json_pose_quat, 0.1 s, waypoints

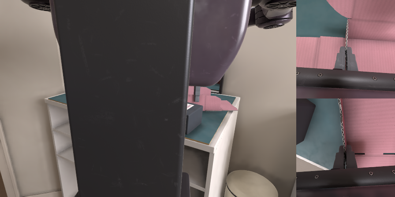R 520 -137 61, -15 -1 -99, 98 15 -15, 3. L 569 61 70, 67 9 -74, 13 -99 0, 2. Base. Camera -334 -56 343, 94 15 -32, 16 -99 1
{"right": {"position": [0.520, -0.137, 0.061], "rotation": [0.054, -0.649, -0.757, 0.055], "gripper": 0.003}, "left": {"position": [0.569, 0.061, 0.070], "rotation": [0.025, -0.931, -0.061, -0.360], "gripper": 0.002}, "base": [0.000, 0.000, 0.000]}

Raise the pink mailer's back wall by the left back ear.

{"right": {"position": [0.508, -0.154, 0.061], "rotation": [0.061, -0.709, -0.700, 0.059], "gripper": 0.000}, "left": {"position": [0.584, 0.033, 0.060], "rotation": [-0.005, -0.919, 0.012, -0.395], "gripper": 0.000}, "base": [0.000, 0.000, -0.001]}
